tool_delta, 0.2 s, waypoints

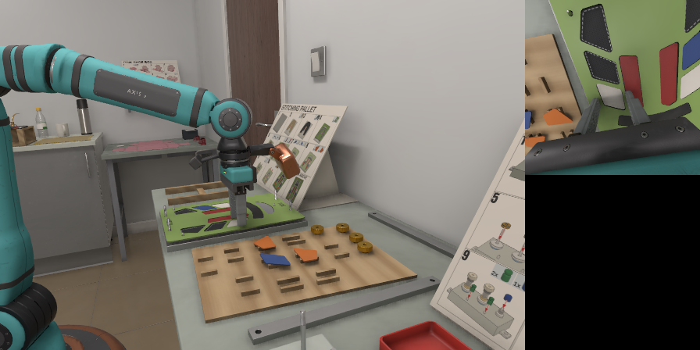R -68 275 742, 0 100 0, -34 0 94, 46. Camera 310, -1 24 97, 100 4 0

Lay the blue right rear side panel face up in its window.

R499484475500500521500
